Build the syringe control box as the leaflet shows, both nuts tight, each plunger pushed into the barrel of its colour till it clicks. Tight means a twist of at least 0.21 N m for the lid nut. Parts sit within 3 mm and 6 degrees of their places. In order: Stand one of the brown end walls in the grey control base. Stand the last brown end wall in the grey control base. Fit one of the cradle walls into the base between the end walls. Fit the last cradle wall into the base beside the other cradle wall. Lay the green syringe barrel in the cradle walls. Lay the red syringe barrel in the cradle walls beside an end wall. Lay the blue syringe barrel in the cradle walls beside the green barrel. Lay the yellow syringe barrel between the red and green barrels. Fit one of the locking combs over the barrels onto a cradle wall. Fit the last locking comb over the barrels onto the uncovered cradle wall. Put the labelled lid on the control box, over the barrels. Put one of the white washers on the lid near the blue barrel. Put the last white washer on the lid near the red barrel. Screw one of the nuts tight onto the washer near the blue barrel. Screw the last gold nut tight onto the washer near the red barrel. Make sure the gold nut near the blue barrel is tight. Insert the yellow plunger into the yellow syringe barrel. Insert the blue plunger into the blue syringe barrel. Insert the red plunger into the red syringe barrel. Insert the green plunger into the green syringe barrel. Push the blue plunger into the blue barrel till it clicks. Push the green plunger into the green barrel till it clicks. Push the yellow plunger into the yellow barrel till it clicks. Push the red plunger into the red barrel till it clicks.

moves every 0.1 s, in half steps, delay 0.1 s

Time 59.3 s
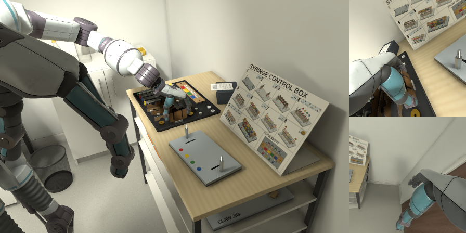C533 R464548310500600501599500487119t521486652i530630654m506630655e360553253 L491671518500600502409501459059t522497653i522390654m508446593e381582577

Lt500481500i501518500m500500496
Lt501469499i503530498
Lt501465498i503533497m500500496
Lt502465497i504535496m500500496
Lm500500496
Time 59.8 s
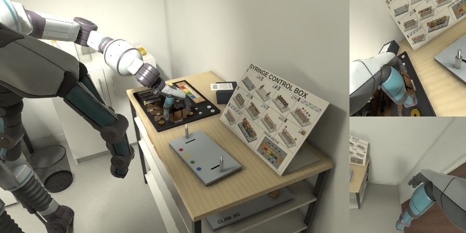C533 R464548310500600501599500487119t521486652i530630654m506630655e360553253 L491671518500600502409501459057t521496653i521392655m508446589e381582577

Lm500500496
Lm500500496
hold
L500498500m500500496
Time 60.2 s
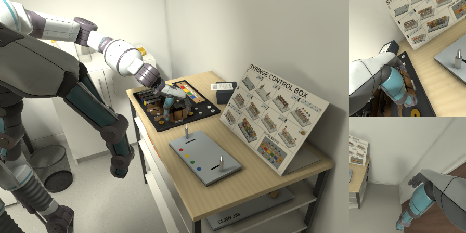C533 R464548310500600501599500487119t521486652i530630654m506630655e360553253 L491671518500600502409501459056t522495653i522392655m509446584e381582577

L500490500
L500480500e504482505
L500468500m500499498
L500458500
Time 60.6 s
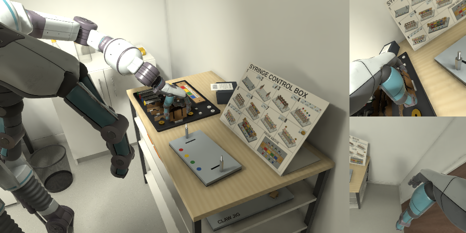C533 R464548310500600500599500487119t521486652i530630654m506630655e360553253 L491669518500600502409501459056t522495653i522392655m509446580e381580578

L499442498
L503422495
L510412473496500499500
L520422447492498496500
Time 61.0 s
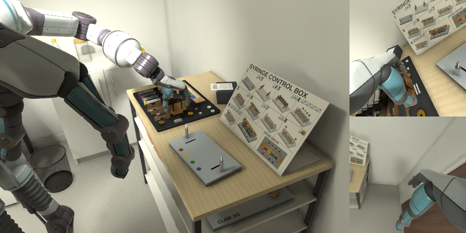C533 R464548310500600501599500487119t521486652i530630654m506630655e360553253 L491657518500600502409501459057t522495653i522392655m509445579e381575580

L531450422489496493500
L540478405487496492500
L544494397486496490500e551564452
L546494396486496488500
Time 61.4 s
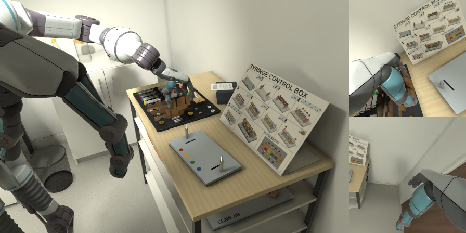C533 R464548310500600500599500487119t521486652i530630654m506630655e359553253 L497645502505600494410502457057t522495653i522392655m509445579e388581575

L542496398486496488500
L540496396486496488500
L540496396486496490500
L542496396486496490500e548552434
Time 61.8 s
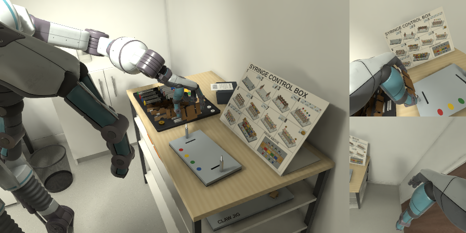C533 R464548310500600500599500487119t521486652i530630654m506630655e360553253 L507644480513598484411504454057t522495653i522392655m509445579e398594563

L543496395486496488500e547548432
L542496398486496488500e543548427
L542496398484496489500e540548424
L541498400484496489500e536542423
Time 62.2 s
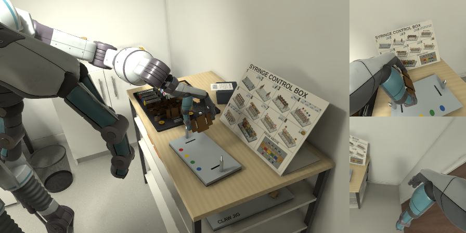C533 R464549310500600500599500487119t521486652i530630654m506630655e360554253 L516643458520595474413505451057t522495653i522392655m509445579e408605548

L534516411487496492500e527540430
L527534430491498492500
L516558459494498496500
L506568485
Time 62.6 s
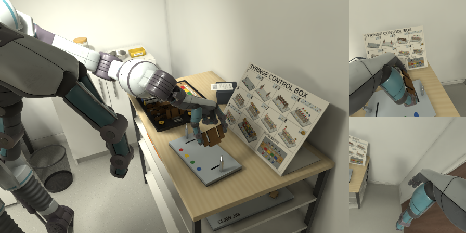C533 R464548310500600500599500486119t521486652i530630654m506630655e360553253 L524646439526590466415506448057t522495653i522392655m509445579e414613533

L501566502e482520495
L497560503499500498500e485516499
L499544503e487512498
L498532501e491510497
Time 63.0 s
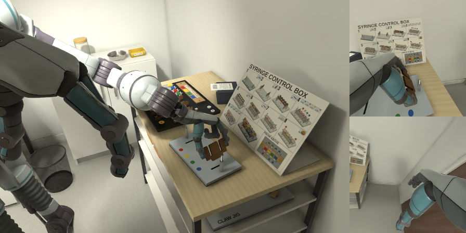C533 R464548310500600500599500487119t521486652i530630654m506630655e360553253 L525659437527590465415506448057t522495653i522392655m509445579e412618530

L503514501
L498512501
hold
L500500500
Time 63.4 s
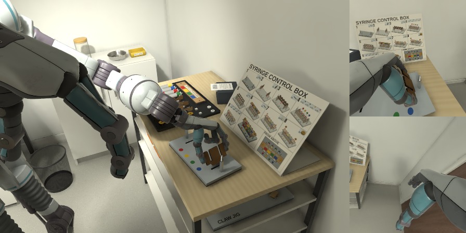C533 R464549310500600501599500487119t521486652i530630654m506630655e360553253 L525664437528590465415506448057t522495653i522392655m509445579e411619529

hold
hold
Lt503466497
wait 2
L500506500
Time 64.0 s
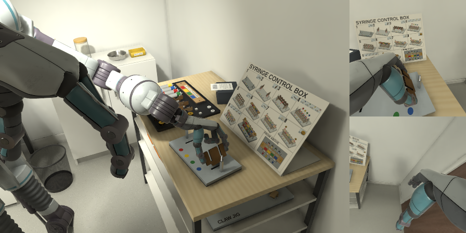C533 R464548310500600501599500487119t521486652i530630654m506630655e360553253 L525664437528590465415506448057t522495653i522392655m509445579e411620529

L500514500502498499500
L498518501504498499500
L500516500
L500512500
